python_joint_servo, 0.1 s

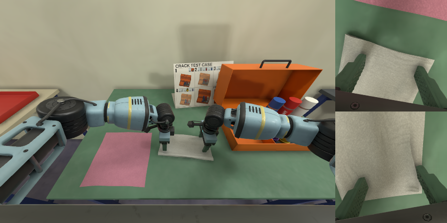R joints 93 40 -95 103 76 -77 -26, 460 -185 18, 2 1 -100, 100 1 2, 75. L joints 100 11 -105 85 -96 74 -15, 468 15 17, 0 1 -100, 100 -1 0, 75. Torso joints 474. Base. Head 0 44. Camera 149 0 549, 72 0 -70, 0 -100 0
right.servo_j([1.625, 0.706, -1.665, 1.795, 1.318, -1.350, -0.455])
right.gripper.move(0.075)
left.servo_j([1.746, 0.200, -1.828, 1.488, -1.680, 1.291, -0.262])
left.gripper.move(0.075)
torso.move(0.474)
base.move(0.000, 0.000, 0.000)
head.move(0.001, 0.769)

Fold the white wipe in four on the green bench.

right.servo_j([1.674, 0.718, -1.656, 1.827, 1.363, -1.377, -0.411])
right.gripper.move(0.072)
left.servo_j([1.781, 0.223, -1.809, 1.528, -1.659, 1.318, -0.254])
head.move(0.001, 0.770)
